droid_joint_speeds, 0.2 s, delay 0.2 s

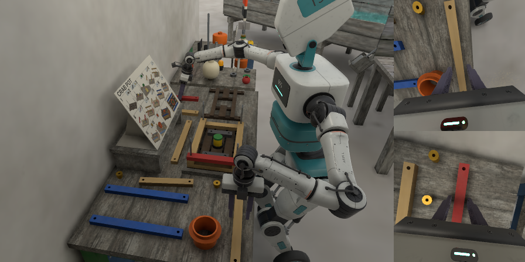R joints 86 61 -101 55 -85 63 6, 570 -568 30, 25 -5 -97, -20 -98 0, 49. L joints 20 72 -12 113 77 -105 -76, 371 420 86, 0 0 -100, -98 22 0, 46. Torso joints 315. Base. Camera 548 1055 900, -4 -81 -58, -100 5 -1

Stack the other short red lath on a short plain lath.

[0.00, 0.00, 0.00, 0.00, 0.00, 0.00, 0.00, 0.87, 0.00, 0.00, 0.00, 0.00, 0.00, 0.00, 0.00, 0.64, 0.000, 0.000, 0.000, 0.00]
